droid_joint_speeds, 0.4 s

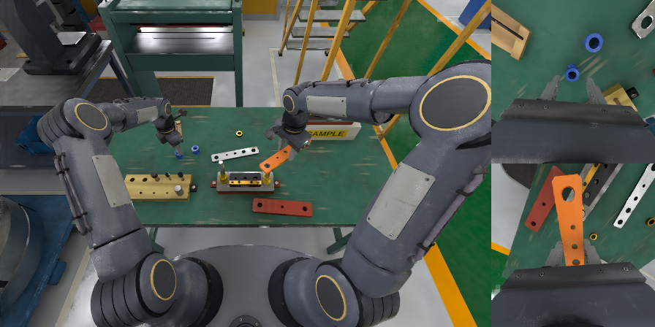R joints -11 32 4 99 -26 57 82, 466 -138 205, 0 -1 -100, 79 62 0, 40. L joints 16 57 10 68 -34 56 -36, 591 300 64, 0 0 -100, -71 -71 0, 52. Torso joints 583. Base. Head 0 56. Camera 45 1 765, 56 0 -83, 0 -100 0

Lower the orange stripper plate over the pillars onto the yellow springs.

[-0.63, 0.19, -0.15, -0.23, 0.22, 0.17, 1.40, 0.73, 0.00, 0.00, 0.00, 0.00, 0.00, 0.00, 0.00, 0.52, 0.000, 0.000, 0.000, 0.000, 0.00, 0.00]
